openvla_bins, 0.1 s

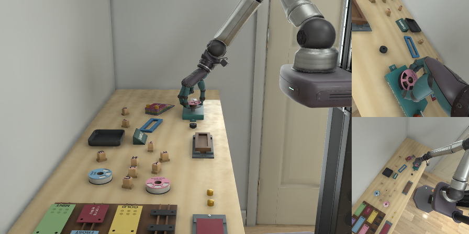R 70 -54 1611, 1 95 32, -89 16 -43, 51, tips 15 13 124, 24 78 125, 6 79 125, -10 40 59, -21 40 54. Base. Camera 516, -1 -95 -32

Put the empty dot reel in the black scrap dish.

123 123 123 128 126 127 96 128 128 128 128 128 128 128 128 128 128 128 128 128 128 128 128 128 128
